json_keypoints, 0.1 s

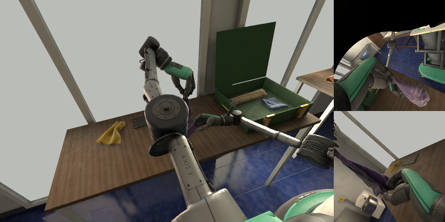R 543 41 139, -46 89 -4, 89 46 1, 22, tips 15 29 124, 21 65 126, 4 65 126, -13 66 121, -27 68 109. L 541 96 348, -10 -14 -98, 57 80 -18, 0, tips 13 -44 124, 23 -48 125, 3 -50 126, -12 -47 121, -28 -49 109. Base. Camera 56 294 700, 75 -18 -63, -29 -95 -8
{"right": {"points": [598.4, -65.2, 143.1, 524.8, 31.8, 138.4, 561.7, 50.9, 138.9], "thumb": [15.0, 28.8, 124.5], "index": [20.9, 65.2, 125.6], "middle": [3.9, 65.5, 125.7], "ring": [-12.7, 65.8, 121.2], "little": [-27.3, 67.7, 109.0]}, "left": {"points": [553.7, 112.9, 466.4, 546.9, 103.6, 346.6, 535.6, 87.5, 350.1], "thumb": [12.7, -43.5, 124.2], "index": [22.7, -47.7, 124.8], "middle": [2.8, -50.3, 126.4], "ring": [-12.4, -47.2, 121.2], "little": [-27.7, -48.6, 109.4]}, "base": [0.0, 0.0, 0.000]}

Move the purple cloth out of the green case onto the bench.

{"right": {"points": [592.1, -53.2, 142.6, 518.5, 43.7, 138.1, 555.5, 62.9, 138.5], "thumb": [15.2, 28.4, 124.5], "index": [20.9, 65.0, 126.0], "middle": [3.9, 65.5, 125.8], "ring": [-12.7, 65.7, 121.3], "little": [-27.2, 67.6, 109.0]}, "left": {"points": [553.5, 112.8, 466.5, 546.7, 103.5, 346.7, 535.3, 87.5, 350.2], "thumb": [18.7, -72.4, 109.8], "index": [18.5, -32.0, 117.5], "middle": [4.6, -40.6, 121.3], "little": [-27.8, -49.0, 109.4]}, "base": [-0.1, 0.2, 0.000]}
